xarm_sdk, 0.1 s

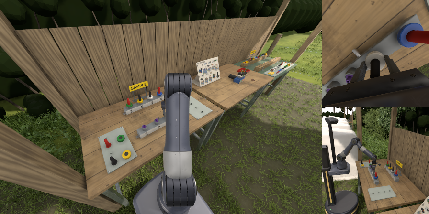R 499 -281 947, 0 0 -100, -36 -93 0, 55. Base. Camera 10 107 1579, 62 -41 -67, -55 -84 0
arm.set_servo_cartesian([498.6, -281.0, 947.2, -179.8, 0.2, -20.8])
arm.set_gripper_position(423)
base.move(0.0, 0.0, 0.0)

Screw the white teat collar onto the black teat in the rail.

arm.set_servo_cartesian([499.8, -281.4, 944.9, -180.3, 0.2, -47.8])
arm.set_gripper_position(359)
base.move(0.0, -0.2, 0.0)
